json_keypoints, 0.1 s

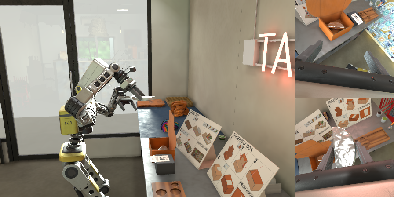R 355 -404 484, 66 -29 -69, -40 -92 0, 55. L 365 92 281, 32 -75 -58, -85 -50 17, 110. Base. Camera 102 -1621 757, 22 95 -22, 97 -23 -2
{"right": {"points": [275.5, -369.7, 567.0, 369.7, -369.5, 483.6, 339.7, -438.5, 483.6]}, "left": {"points": [326.3, 182.1, 350.2, 309.6, 60.0, 291.6, 420.2, 124.6, 269.6]}, "base": [0.0, 0.0, 0.000]}

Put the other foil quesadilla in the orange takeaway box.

{"right": {"points": [275.4, -369.2, 567.4, 368.9, -370.9, 484.1, 340.3, -436.5, 484.1]}, "left": {"points": [325.9, 182.4, 350.3, 309.5, 60.2, 291.8, 420.0, 125.0, 269.8]}, "base": [21.8, -1.5, -0.092]}
